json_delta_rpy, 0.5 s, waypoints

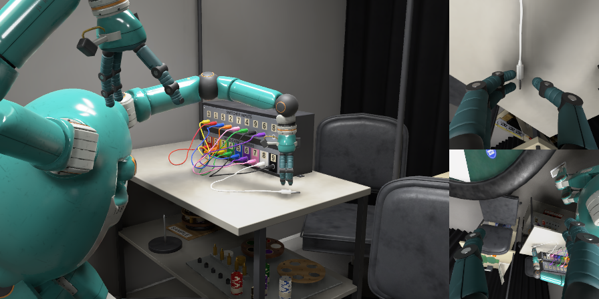R 280 -402 392, 24 25 -94, -83 55 -7, 126, tips 0 -75 146, 12 74 147, -12 74 147. L 619 233 51, 3 0 -100, 18 98 1, 26, tips 0 22 145, 12 -21 146, -12 -21 147. Base. Camera 422 -1218 490, 0 97 -23, 100 0 0

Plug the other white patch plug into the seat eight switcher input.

{"right": {"position": {"x": -0.2, "y": -0.1, "z": 0.1}, "index": {"index_x": 0.0, "index_y": -0.1, "index_z": 0.0}, "middle": {"middle_x": 0.0, "middle_y": -0.1, "middle_z": 0.0}}, "left": {"position": {"x": -8.2, "y": -6.9, "z": -34.1}, "rotation": {"roll": -0.2, "pitch": -0.2, "yaw": -1.6}, "thumb": {"thumb_x": 0.0, "thumb_y": 0.5, "thumb_z": 0.0}, "index": {"index_x": 0.0, "index_y": -0.1, "index_z": -0.1}, "middle": {"middle_x": 0.0, "middle_y": -0.1, "middle_z": -0.1}}}
